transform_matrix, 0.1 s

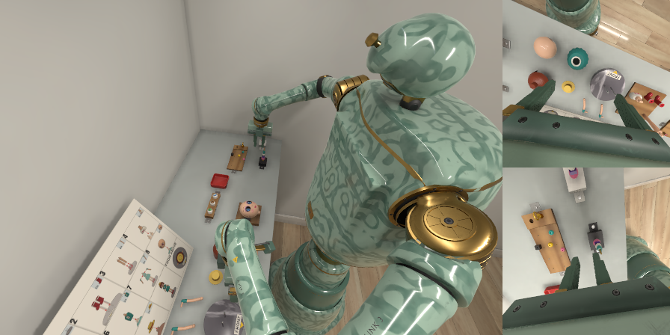R 294 -460 973, 0 0 -100, -99 14 0, 25. L 371 178 1006, -1 0 -100, 0 100 0, 110. Base. Camera 359 429 1675, -3 -72 -70, -100 -1 5
right matrix: -0.137 -0.991 -0.005 0.294 -0.991 0.137 0.001 -0.460 0.000 0.005 -1.000 0.973; gripper: 0.025
left matrix: -1.000 0.000 -0.008 0.371 0.000 1.000 0.004 0.178 0.008 0.004 -1.000 1.006; gripper: 0.110
base: 0.000 0.000 0.000

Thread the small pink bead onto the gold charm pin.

right matrix: -0.138 -0.990 -0.002 0.336 -0.990 0.138 0.002 -0.465 -0.002 0.003 -1.000 0.955
left matrix: -1.000 0.000 -0.009 0.371 0.000 1.000 0.004 0.178 0.009 0.004 -1.000 1.006
base: 0.000 0.000 -0.001
